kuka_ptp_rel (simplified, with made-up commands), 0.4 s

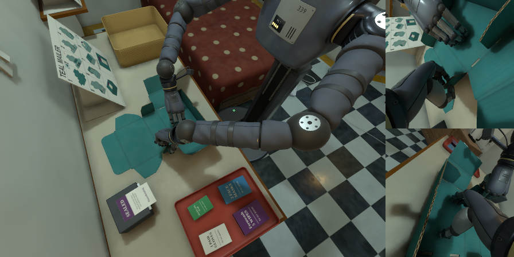R joints 53 34 -75 85 84 -49 -42, 518 -70 815, 3 1 -100, 18 98 1, 88, tips 11 -5 124, 20 97 125, 3 98 124, -12 99 122, -28 98 106. L joints 75 20 -102 64 92 -38 -58, 645 62 836, 38 19 -91, 0 98 21, 0, tips 17 -35 107, 19 -53 108, 6 -43 74, -10 -40 66, -21 -39 60. Torso joints 734. Camera 714 338 1513, -27 -39 -88, -85 52 3

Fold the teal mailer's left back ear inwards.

R: PTP_REL {A1 0.04, A2 -0.04, A3 -0.05, A4 0.07, A5 -0.13, A6 0.00, A7 0.18}
R: GRIP(85.7)
L: PTP_REL {A1 0.01, A2 0.13, A3 0.00, A4 0.13, A5 0.01, A6 0.05, A7 -0.01}
L: GRIP(0.4)
L: SET_thumb({thumb_x 2.7, thumb_y -17.2, thumb_z -10.9})
L: SET_index({index_x 3.4, index_y 15.9, index_z -12.1})
L: SET_middle({middle_x 0.1, middle_y 0.0, middle_z -4.3})
L: SET_ring({ring_x 0.5, ring_y 0.0, ring_z -4.9})
L: SET_little({little_x 0.7, little_y -0.5, little_z -3.2})
